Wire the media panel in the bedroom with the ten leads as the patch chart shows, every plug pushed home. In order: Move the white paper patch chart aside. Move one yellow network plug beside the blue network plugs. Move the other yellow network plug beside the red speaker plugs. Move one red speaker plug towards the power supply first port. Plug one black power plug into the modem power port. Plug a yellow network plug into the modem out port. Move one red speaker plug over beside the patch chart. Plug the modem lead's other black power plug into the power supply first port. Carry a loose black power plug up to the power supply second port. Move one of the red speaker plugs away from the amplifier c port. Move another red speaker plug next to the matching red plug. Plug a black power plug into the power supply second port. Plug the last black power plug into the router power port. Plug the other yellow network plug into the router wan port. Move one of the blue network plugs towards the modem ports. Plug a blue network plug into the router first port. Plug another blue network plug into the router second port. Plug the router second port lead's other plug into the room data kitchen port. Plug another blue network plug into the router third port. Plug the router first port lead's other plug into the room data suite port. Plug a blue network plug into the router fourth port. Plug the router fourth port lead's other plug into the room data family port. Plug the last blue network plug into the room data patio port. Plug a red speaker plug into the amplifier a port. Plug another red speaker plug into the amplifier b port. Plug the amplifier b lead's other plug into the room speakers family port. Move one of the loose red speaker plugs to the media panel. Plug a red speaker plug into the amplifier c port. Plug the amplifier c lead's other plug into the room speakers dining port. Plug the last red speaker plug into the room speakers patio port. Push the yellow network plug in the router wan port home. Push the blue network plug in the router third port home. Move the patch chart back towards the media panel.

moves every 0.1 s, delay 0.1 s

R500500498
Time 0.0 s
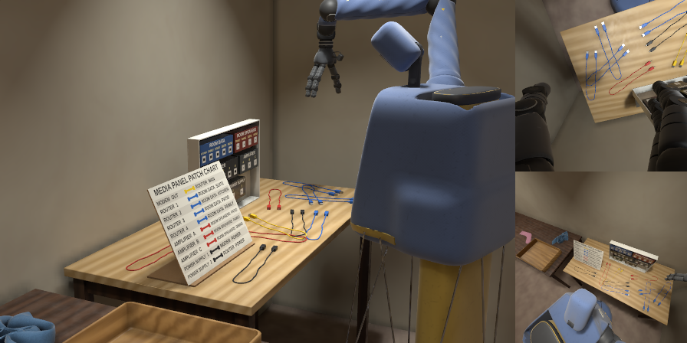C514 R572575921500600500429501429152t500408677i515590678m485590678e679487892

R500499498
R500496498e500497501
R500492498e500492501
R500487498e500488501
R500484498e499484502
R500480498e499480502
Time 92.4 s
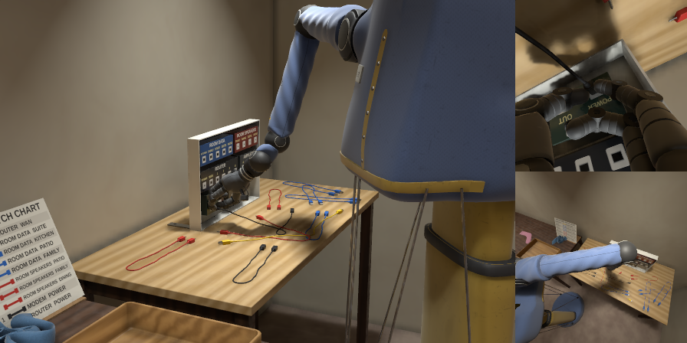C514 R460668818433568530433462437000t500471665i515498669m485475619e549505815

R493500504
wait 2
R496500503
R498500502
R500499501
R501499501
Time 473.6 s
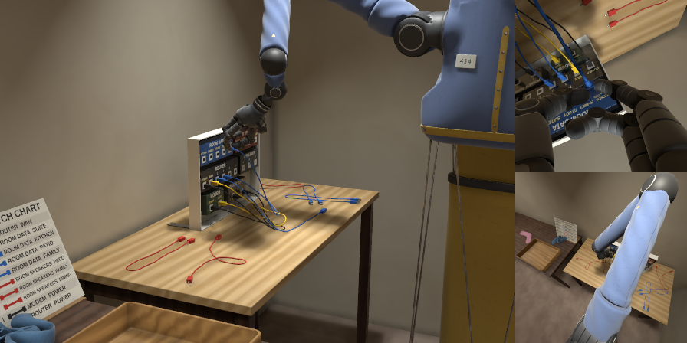C514 R472608798438575521433462436000t500472665i515499670m485475619e524450839

R478527511
R491527506500500501500
R496520503
R500511501
hold
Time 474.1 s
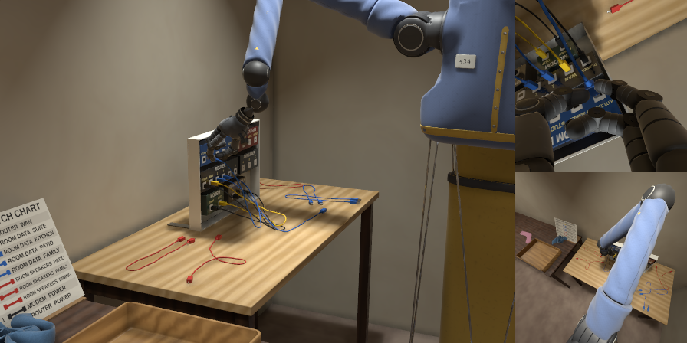C514 R459619804437575522432462437000t500472665i515499670m485475619e521460843

hold
hold
hold
hold
hold
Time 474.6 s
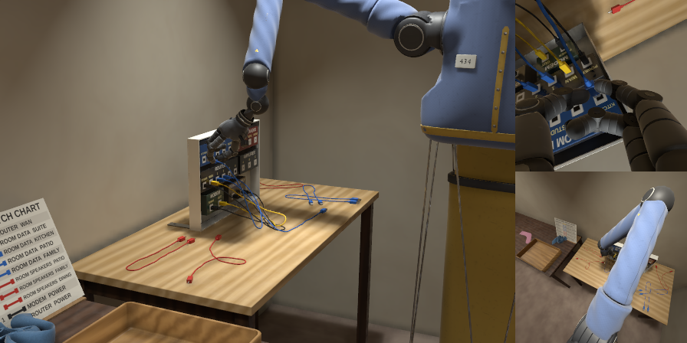C514 R460620804437575522433462437000t500472665i515499670m485475619e521461843

R502499500
hold
hold
hold
R500500501501499498500
R498500502502497496500
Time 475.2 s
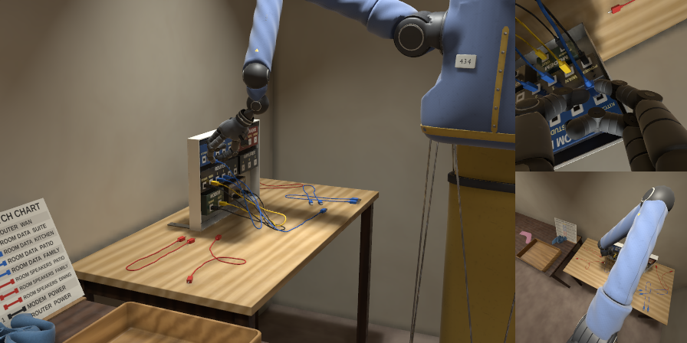C514 R460620804437575522433462437000t500472665i515499670m485475619e521461843

R497499502502496495500
R497499502502497496500
R498500502
R498501502501499499500
R498501502
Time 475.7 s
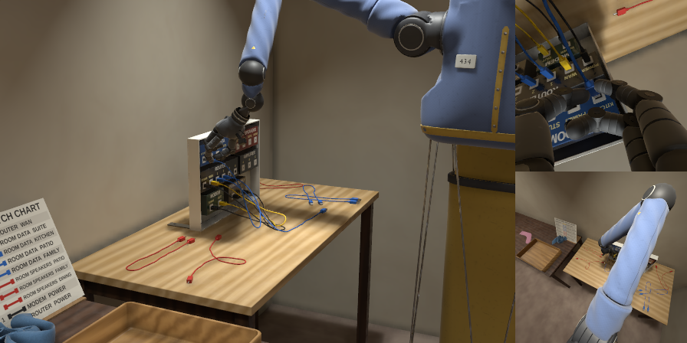C514 R458620805441578522433468432000t500472665i515499670m485475619e521458843

R498500502
R499500501499500499500
R499500501
R500500501
hold
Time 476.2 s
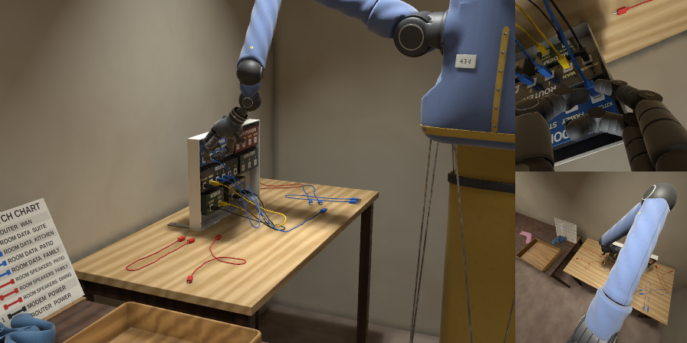C514 R456620806442579521433469432000t500472665i515499670m485475619e522458843

hold
R500500501
R500500501500500499500
R500500502
R499500502
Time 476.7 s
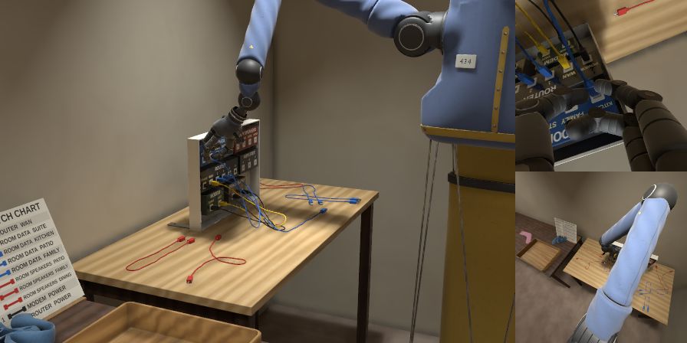C514 R456620806443579521433470432000t500471665i515499670m485475619e522458843

R500500501501500504500e496504497
R501500501503500508500
R502500501505500511500
R502500500505500511500
R502500500504501507500
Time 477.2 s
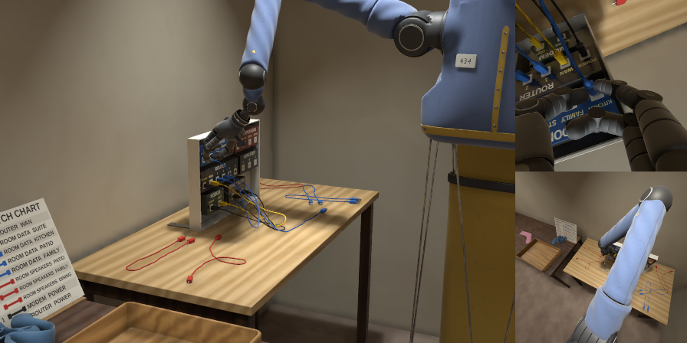C514 R456620806435572524437466431000t500471665i515498669m485475619e520461842

hold
hold
hold
R501499501
Rt500508504
Rt500517502
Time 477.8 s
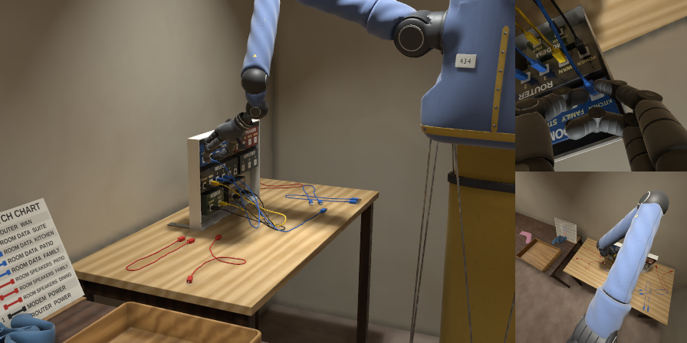C514 R456620806432569527437465430000t500471665i515498669m485475619e518465842

Rt500518501
hold
Ri500479486
Ri500478485
hold
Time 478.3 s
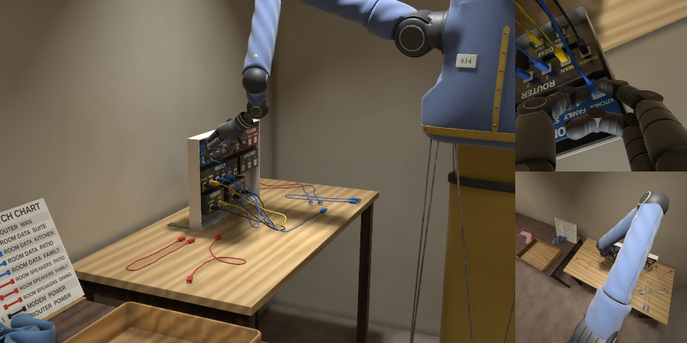C514 R457620806433569527437466430000t500474671i515501671m485475619e518466842

hold
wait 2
R496500501
R494500502
R492500503
R491500503
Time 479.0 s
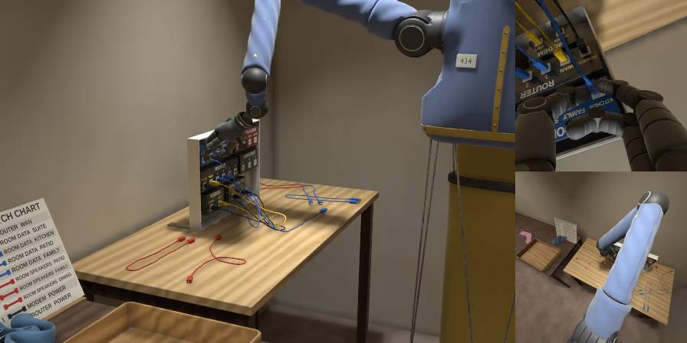C514 R456620807433569527437466430000t500473671i515500671m485475619e518465842

R490500504
R492501503
R493500503
hold
hold
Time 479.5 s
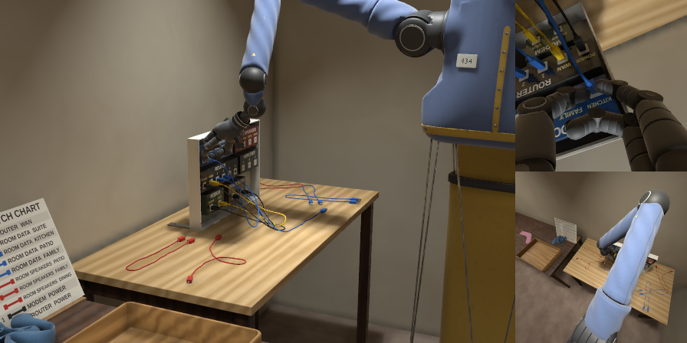C514 R454619807433569527437466431000t500472672i515499670m485475619e518465842

R497501502
R500501501e500497497
R502501501
R503500500500499501500
hold
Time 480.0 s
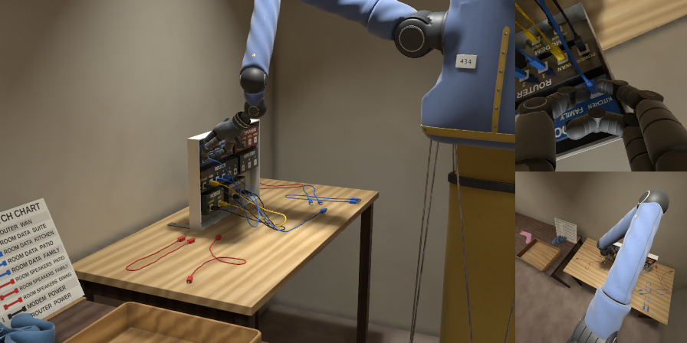C514 R455620807433569527437465431000t500473672i515500670m485475619e518464841

hold
Rt500499500i500508506
Rt500499500i500518509
Rt500501500i500523509
Rt500501500i500517506
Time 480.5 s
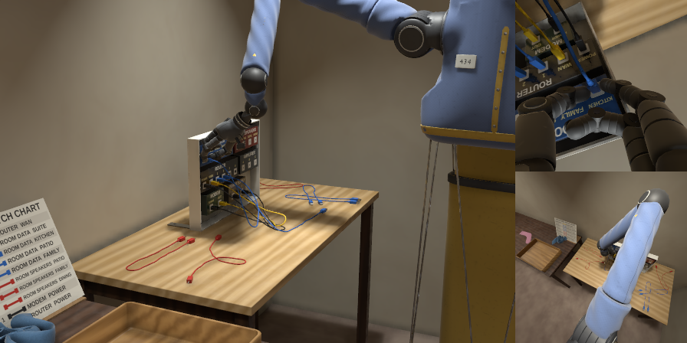C514 R455620807432568527437465430000t500472673i515513678m485475619e518464841

Ri500505502
Ri500499501
Ri500495499
Ri500492498
Ri500490496
R502500500i500496498
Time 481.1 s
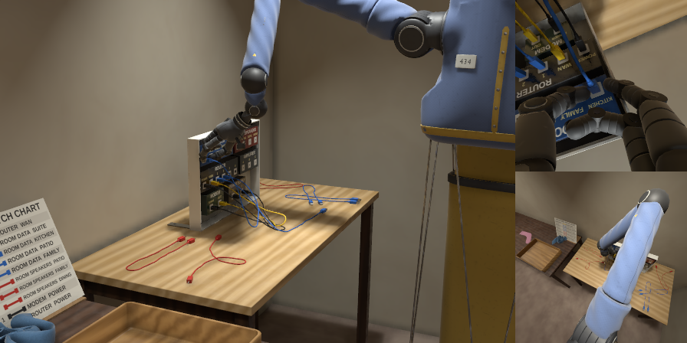C514 R455619807432568526438465430000t500472673i515511677m485475619e518464841

Ri500502500
hold
Ri500506502
Ri500504502
hold
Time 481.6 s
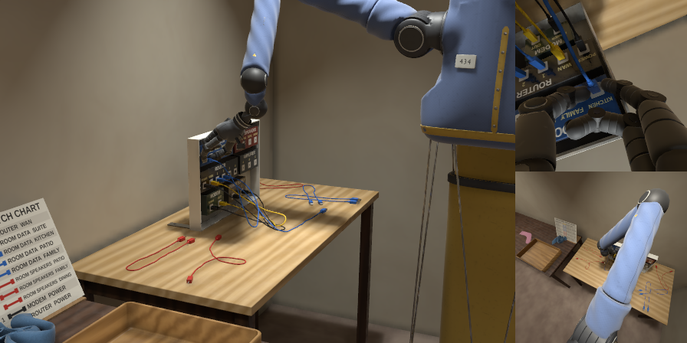C514 R455619807432568526438465430000t500472673i515509676m485475619e518464841

hold
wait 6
R515499494
R530497487
R544492479e495506497
R553487476e491509491
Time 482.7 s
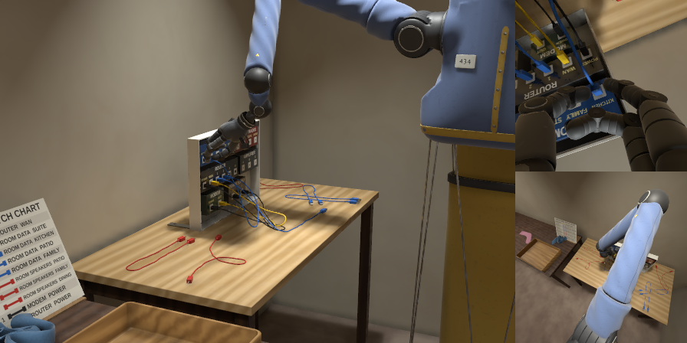C514 R460619805432569526438465430000t500473673i515512678m485475619e518465841

R559485476501499500500e489510487
R557488480500497500500e490509485
R542495492500495500500e496498489
R526502503500494500500e504487497
R518505509500493500500e510480504
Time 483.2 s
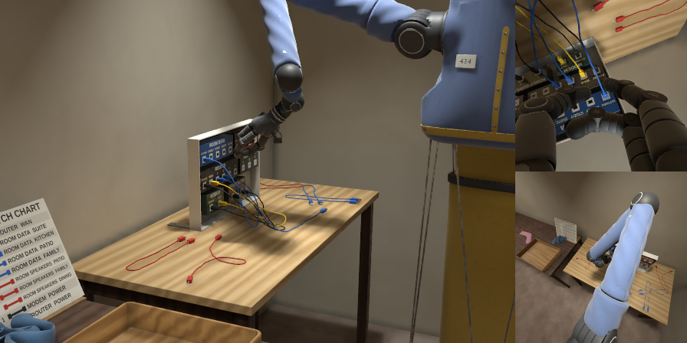C514 R487613795431569522442465427000t500473673i515512678m485475619e514466834

R517505510500493500500e514476509
R517504509499493499500e518475513
R517505508499493499500e521476519
R516504507499492499500
R514504507499493499500
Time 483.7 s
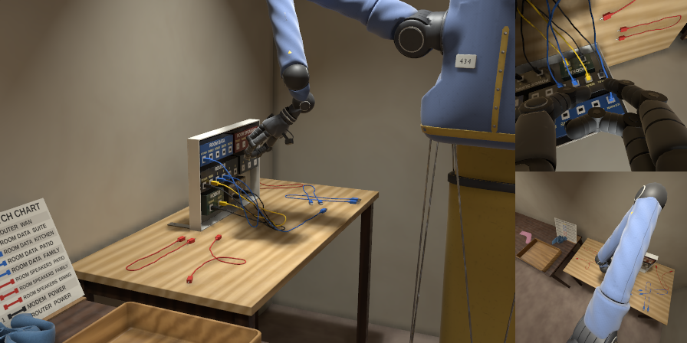C514 R494616800429569513450464421000t500473673i515512678m485475619e519458838

R511504508499493499500
R509506508499493499500
R507505508499493499500
R507504508499493499500
R507504508499493500500
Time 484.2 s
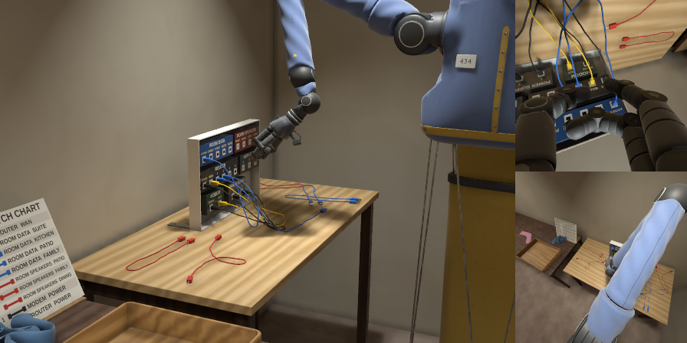C514 R499619805429570505459465416000t500473673i515512678m485475619e529456854

R508505509498493500500
R507505510498493500500
R507505510499493501500
R510508513499492500500
R516513523499486499500
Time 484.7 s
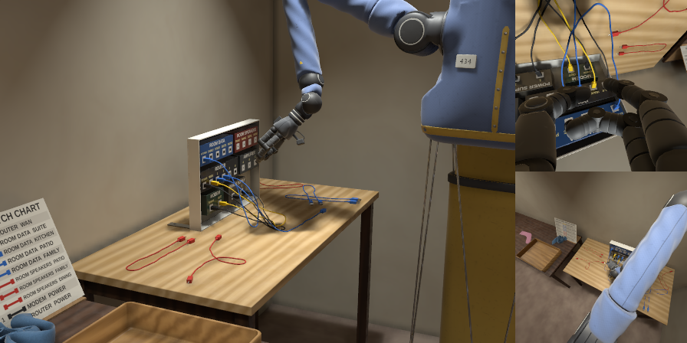C514 R502621809430571496469464412000t500473673i515512678m485475619e533460862

R521517532498481499500
R526521539498477499500
R529524545498474499500
R531525548498471498500
R531526549498471498500
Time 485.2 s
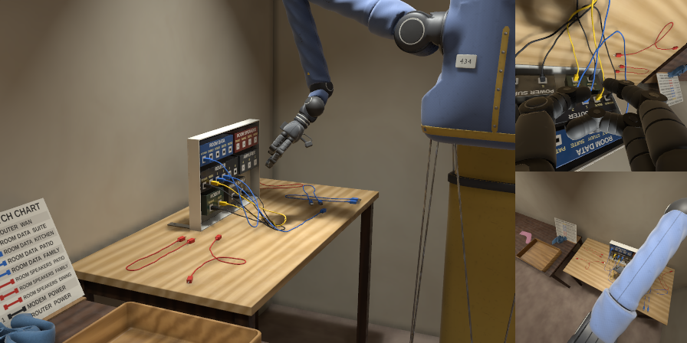C514 R513630826437572471500462407000t500473673i515512678m485475619e532467865

R531527548499471497500
R531527547500471497500
R531526547500471497500
R531526546500471497500
R530527546501471497500
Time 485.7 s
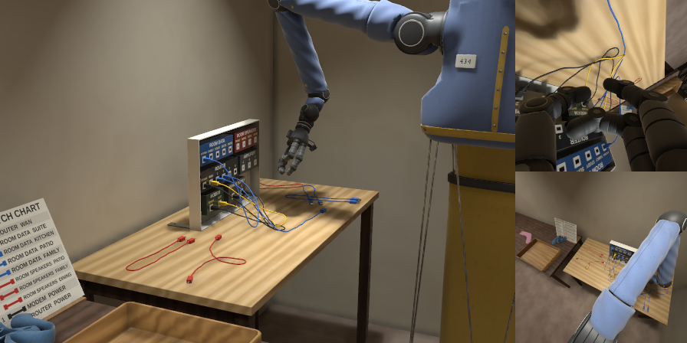C514 R531645853468574441549460423000t500473673i515512678m485475619e525488866

R530527546501471497500
R530526545501471497500
R530526545502472498500
R529528544502472498500
R529531543502472498500
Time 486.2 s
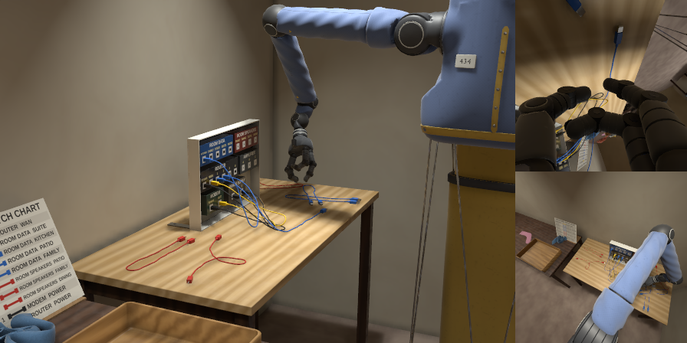C514 R547658878505576435580458457000t500473673i515512678m485475619e523511867

R524534535503477498500
R516536522503485499500
R509532510502492500500
R504525502501497500500
R501515500
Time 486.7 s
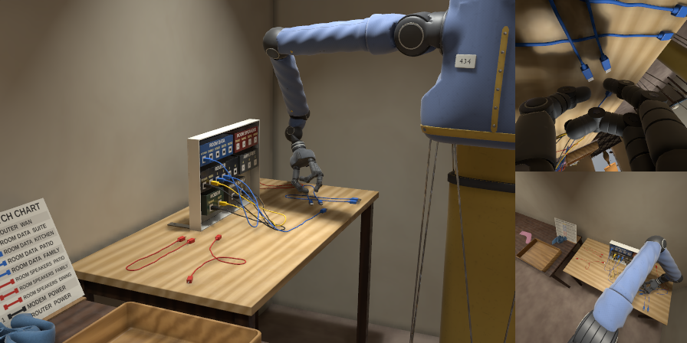C514 R557675892526577442588456482000t500473673i515512678m485475619e524528867

R500507498501500500500
hold
hold
hold
hold
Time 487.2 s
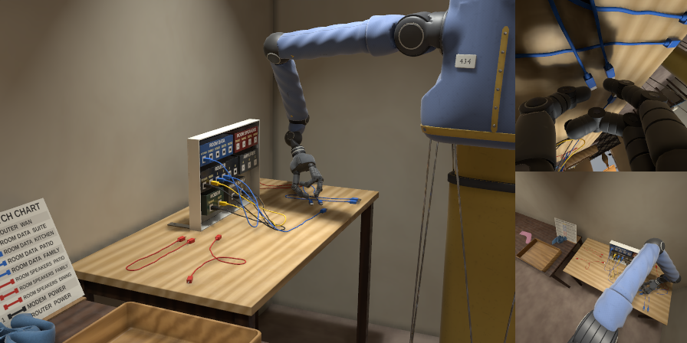C514 R557677892527577442588456482000t500473673i515512678m485475619e524529867

hold
R500500499
R499500498
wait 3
Rt500492498
Rt500498498
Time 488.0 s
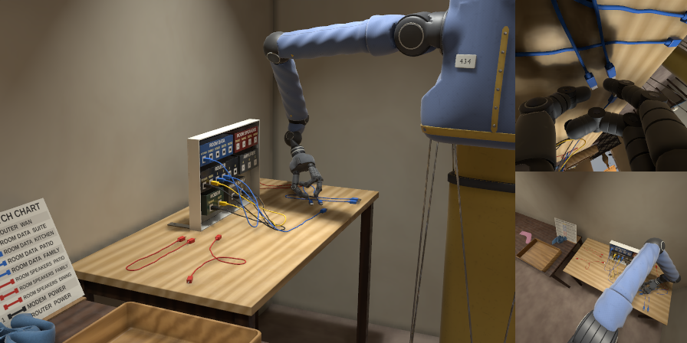C514 R556677891527577442588456482000t500473673i515512678m485475619e524529867

hold
hold
hold
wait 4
R500505498
R499510496500499500500
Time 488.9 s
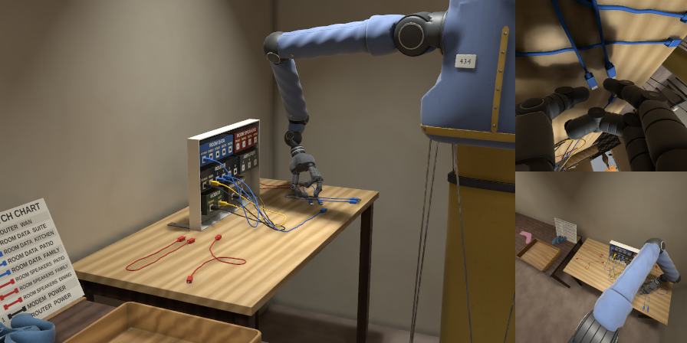C514 R556678891527577442588456482000t500471671i515512678m485475619e524529867

R498512496
R499511497e504508502
R500509497e504507503
R501507499e503507501
Rt500501499e502507500
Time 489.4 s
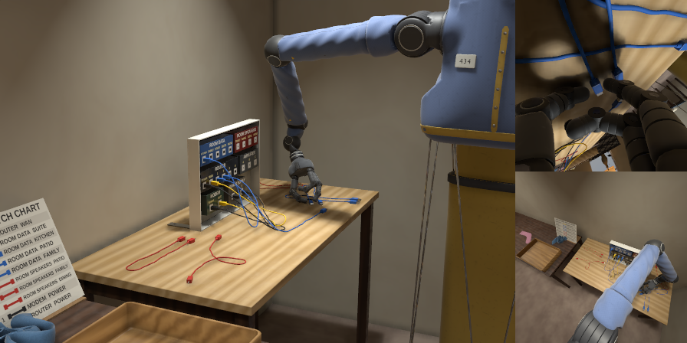C514 R555683890527577442588456483000t500473670i515512678m485475619e525532868

Rt500501496
Rt500499496
Rt500497496
Rt500498496
Rt500501496
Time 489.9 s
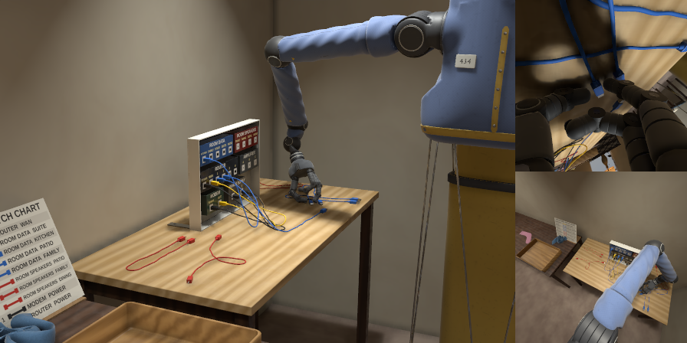C514 R555683890527577443588456483000t500472664i515512678m485475619e525532868

Rt500504498
R501500499t500501504
Rt500499506
Rt500498506
Rt500498504
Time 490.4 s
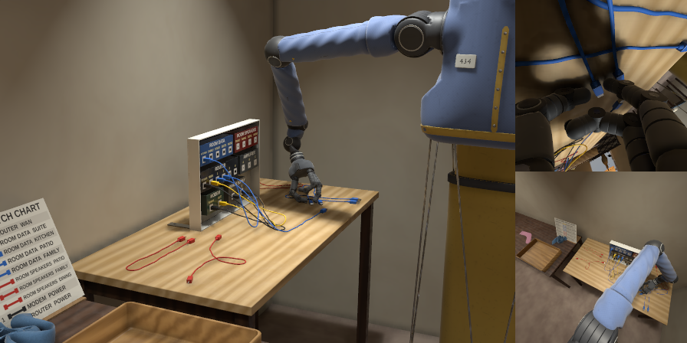C514 R555683890527577442588456483000t500474667i515512678m485475619e525533868

R501500499t500499502
Rt500498502i500483490
Rt500499500i500480489
Rt500500498i500482489
Rt500500496i500480487
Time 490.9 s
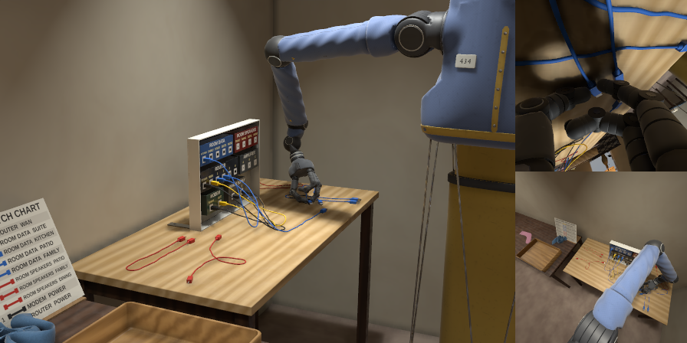C514 R555683890527577443588456483000t500473668i515502672m485475619e525532868

Rt500501496i500478485
Rt500504495i500478484
Rt500510494i500479484
Rt500517494i500479484
Rt500518494i500479484
hold
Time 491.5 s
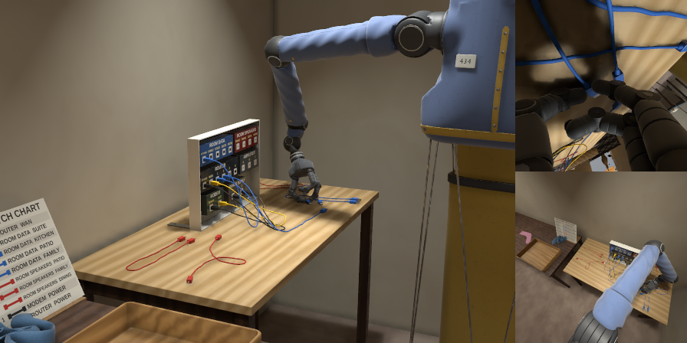C514 R555683890527577442588456483000t500469665i515496668m485475619e525532868

hold
hold
R501488499
R500473498
R497458495501504500500
R494452490500510501500
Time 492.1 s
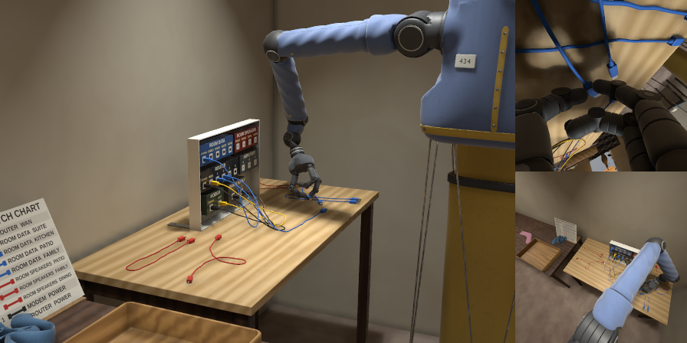C514 R555676890527577443588456482000t500470665i515497668m485475619e524527868

R488458484499518501500
R484471479499525501500
R481482476499528501500
R480486475499529501500
R480487474498530502500
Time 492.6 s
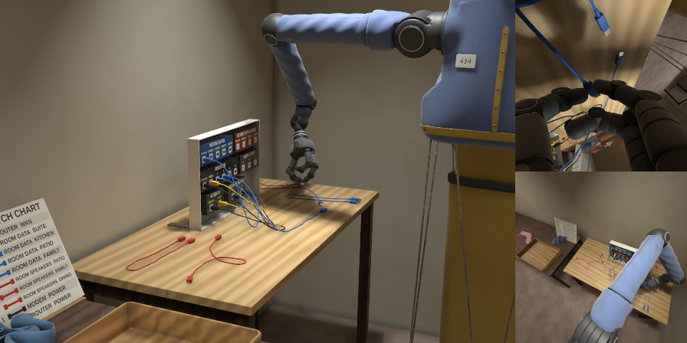C514 R547659880502578437576458450000t500470665i515497668m485475619e522512866

R481486474499530502500e501488500
R482486473499530502500e502482501
R481486473500529502500e502479500
R481486473500529502500
R481486474500529502500
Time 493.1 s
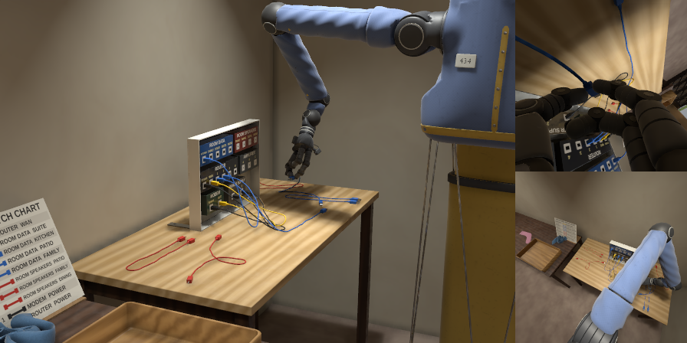C514 R535651866464577447537460416000t500470665i515497668m485475619e522499864

R481487472500529501500
R481486473500529501500
R481486472501529501500
R481486472501529501500
R480486472501528501500
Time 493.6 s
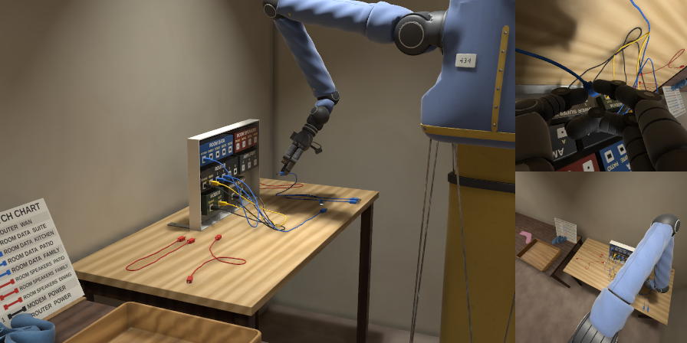C514 R525644854443576470494460408000t500470665i515497668m485475619e523488863

R480487472502528501500
R480487472502529501500
R480486473501528501500
R482488480501522500500e504467486
R485491487501516500500e498469479
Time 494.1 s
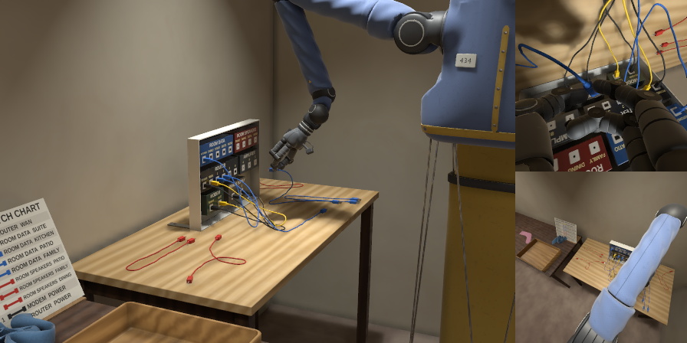C514 R513637841434575503451461422000t500470665i515497668m485475619e526474862

R487493490501512500500e495472476
R486494491501512499500e495472473
R479493496501511499500e496471471
R465490507501509500500e500469475
R454494516501506500500e502477484
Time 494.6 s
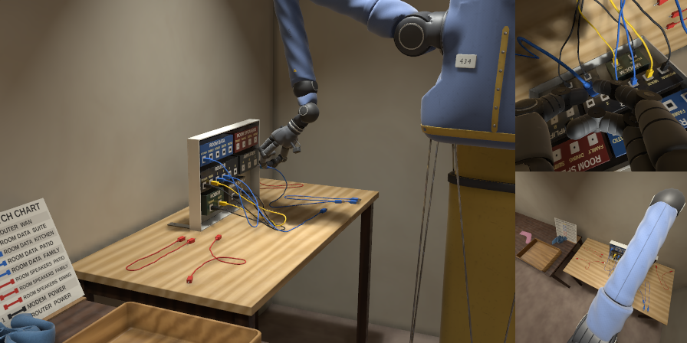C514 R503633837436575519435461434000t500470665i515497668m485475619e524461851

R453505521e500492494
R462517521e495509501
R476527515500501499500
R488528508
R495522503
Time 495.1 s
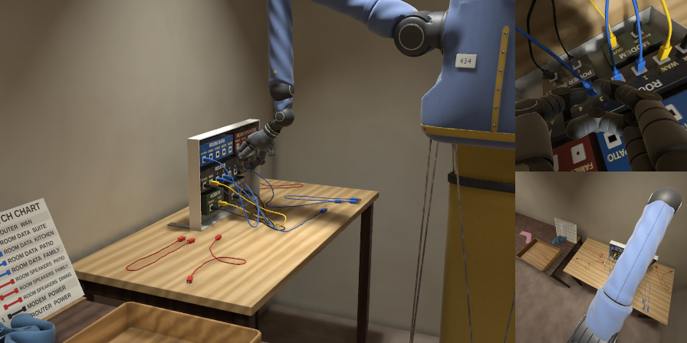C514 R483641846438575522432462437000t500470665i515497668m485475619e522464849

R498512501
hold
R502501500
hold
hold
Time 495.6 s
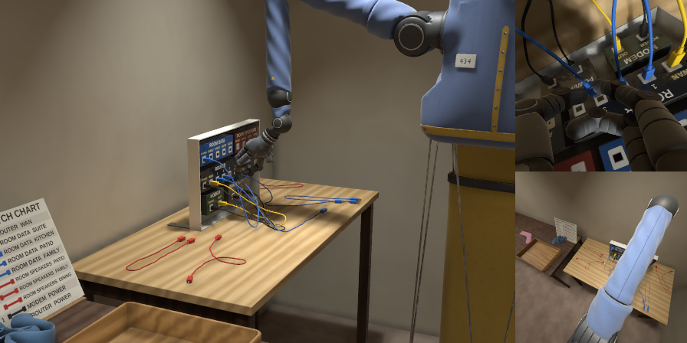C514 R482644846438575522432462437000t500470665i515497668m485475619e521467850

hold
hold
R502500501
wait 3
R498500502499500501500
R495499503
